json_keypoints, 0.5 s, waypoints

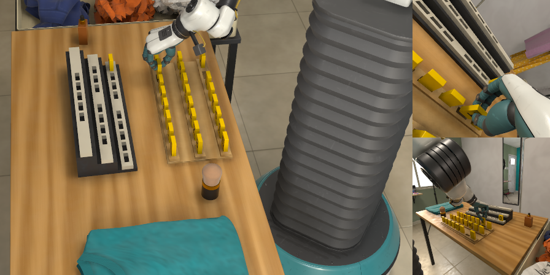R 235 -522 72, -19 -17 -97, 65 -76 0, 6, tips 15 35 124, 24 56 125, 7 56 125, -10 40 60, -21 40 55. Base. Camera 1541 267 1322, -64 -30 -71, -48 87 6
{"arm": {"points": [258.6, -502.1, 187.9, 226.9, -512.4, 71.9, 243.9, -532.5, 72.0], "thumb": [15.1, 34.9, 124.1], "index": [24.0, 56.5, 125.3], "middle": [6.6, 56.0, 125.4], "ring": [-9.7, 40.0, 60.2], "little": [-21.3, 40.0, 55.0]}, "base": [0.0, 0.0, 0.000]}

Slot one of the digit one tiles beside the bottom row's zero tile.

{"arm": {"points": [309.7, -579.5, 232.1, 278.7, -590.7, 116.3, 291.7, -605.9, 116.0], "thumb": [16.9, 48.2, 119.7], "index": [22.6, 49.9, 122.9], "middle": [5.8, 49.5, 122.5], "ring": [-9.7, 41.7, 56.3], "little": [-21.6, 41.8, 51.6]}, "base": [0.0, 0.1, 0.000]}
